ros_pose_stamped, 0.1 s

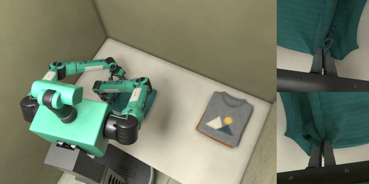R 411 74 59, -4 -22 -97, -18 -96 23, 6. L 605 43 60, -5 -26 -97, 17 95 -26, 5. Base. Camera -221 -542 1792, 39 23 -89, 26 -96 -13
right_pose: {position: {x: 0.4115, y: 0.0742, z: 0.0593}, orientation: {x: 0.989, y: -0.090, z: -0.009, w: 0.113}}
right_gripper: {position: 0.0061}
left_pose: {position: {x: 0.6048, y: 0.0425, z: 0.0602}, orientation: {x: -0.085, y: -0.988, z: 0.131, w: 0.012}}
left_gripper: {position: 0.0048}
base: {forward: 0.0000, left: 0.0000, turn_left: 0.000}

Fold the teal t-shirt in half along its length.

right_pose: {position: {x: 0.4134, y: 0.0850, z: 0.0434}, orientation: {x: 0.990, y: -0.090, z: -0.008, w: 0.112}}
right_gripper: {position: 0.0075}
left_pose: {position: {x: 0.6059, y: 0.0532, z: 0.0440}, orientation: {x: -0.086, y: -0.988, z: 0.127, w: 0.008}}
left_gripper: {position: 0.0000}
base: {forward: 0.0002, left: 0.0001, turn_left: 0.000}
